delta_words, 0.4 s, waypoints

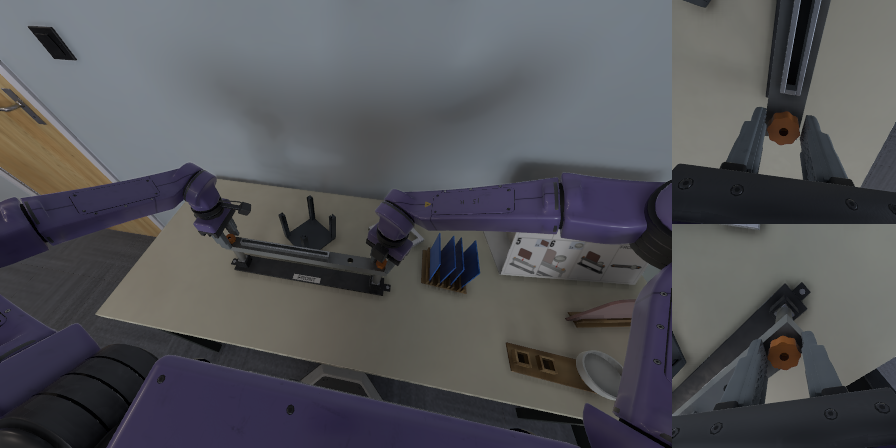R 124 550 293, 0 100 0, 74 0 -68, 36. L -309 549 371, 0 100 0, -20 0 -98, 36. Base. Camera 708, 0 79 61, 100 0 0

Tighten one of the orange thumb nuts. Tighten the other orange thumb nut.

R up 1 near 1 ccw 62 L right 0 ccw 62 B500500500
